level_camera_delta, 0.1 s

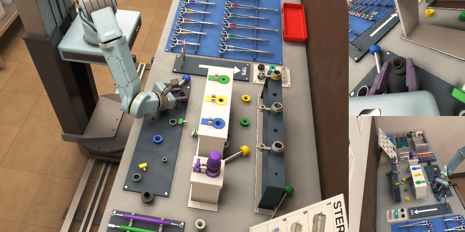R 31 892 812, 80 37 46, 50 0 -87, 35. Base. Camera 917, 0 77 63, 100 0 0

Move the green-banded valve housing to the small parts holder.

R500500500500500500510 B500500500
